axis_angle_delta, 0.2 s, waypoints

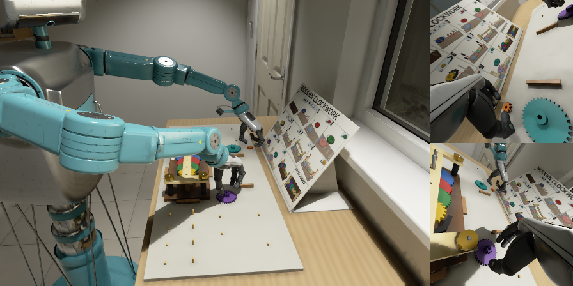R 560 -156 58, 0 0 -100, 76 64 0, 37, tips 15 21 124, 24 73 125, 6 72 125. L 686 168 22, -1 0 -100, -77 64 1, 18, tips 17 -24 107, 17 -70 108, 6 -44 74. Base. Camera 480 -863 564, 5 89 -45, 100 -6 -1

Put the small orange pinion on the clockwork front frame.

right gripper: 3.7; thumb: 0.0 -0.1 0.0; index: 0.0 -0.1 0.0; middle: 0.0 0.0 0.0
left position: 0.0 0.0 -0.6; gripper: 1.8; thumb: 0.0 0.1 0.0; index: -0.1 0.0 0.0; middle: 0.0 0.0 0.0
base: 0.0 0.0 0.0
